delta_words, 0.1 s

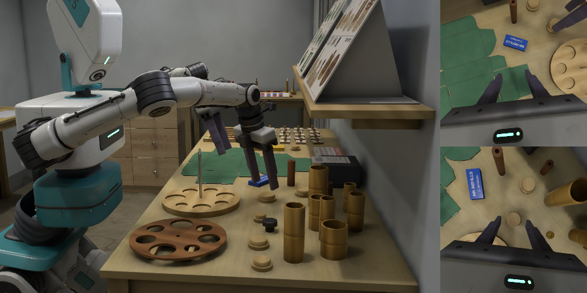R 119 400 1262, 21 97 15, 56 0 -83, 69. L 8 355 1484, 33 94 -9, -27 0 -96, 64. Base. Camera 458, 0 23 97, 100 2 0

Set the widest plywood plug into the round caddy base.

R right 3 down 8 away 1 L right 0
